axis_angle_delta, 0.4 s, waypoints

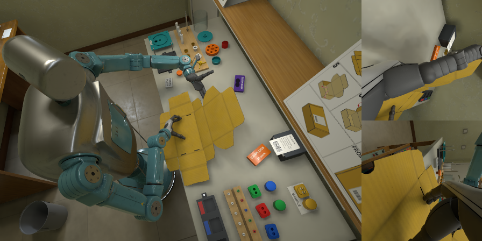R 388 24 28, 67 -1 -74, 5 100 3, 96, tips 11 -14 122, 18 106 124, 4 106 125. L 539 117 176, -16 -90 40, -37 43 82, 96, tips 116 -11 66, 23 -119 118, 4 -126 120. Base. Camera 388 -440 993, 1 47 -88, 96 -26 -13

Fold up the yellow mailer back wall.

right position: -0.2 -0.2 -2.8; rotation: -0.65 0.75 -0.10 0.5; thumb: 0.7 0.2 0.1; index: 0.3 0.0 0.0; middle: 0.0 0.0 0.0
left position: 0.0 0.0 0.2; rotation: -0.94 -0.20 -0.27 0.3; gripper: 9.2; thumb: 0.1 0.0 0.0; index: 0.0 -0.2 -0.1; middle: 0.0 1.2 0.5
base: 0.0 0.0 0.0
